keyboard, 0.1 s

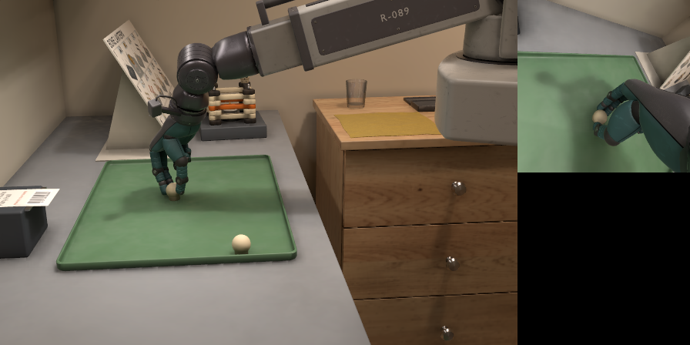R -162 403 1143, 14 97 -18, -65 23 73, 21, tips 15 30 121, 24 66 123, 6 65 122, -8 28 65, -17 31 57. Base. Camera 431, -1 31 95, 100 2 0

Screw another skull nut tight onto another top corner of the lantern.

> r6 w1 q1 x15
